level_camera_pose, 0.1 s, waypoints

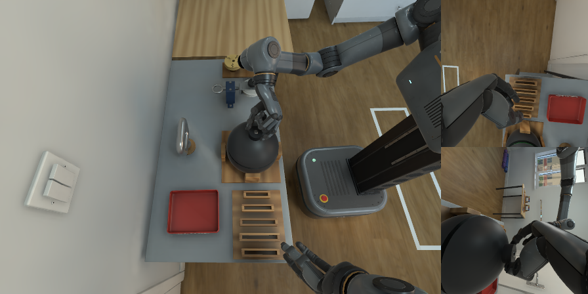R 85 586 318, -51 69 -51, 67 -5 -74, 21, tips 17 21 123, 26 72 125, 6 45 63, -14 43 56. L 132 541 -11, -55 56 62, -39 -83 41, 20, tips 17 -29 124, 25 -65 125, 6 -65 124, -14 -65 121. Camera 774, -3 91 42, 100 4 0
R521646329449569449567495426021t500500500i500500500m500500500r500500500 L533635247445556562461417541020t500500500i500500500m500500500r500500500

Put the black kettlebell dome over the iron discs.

R522647330448569449567495426006t505535487i497465485m500499500 L533635247445556562461417540020m500500501
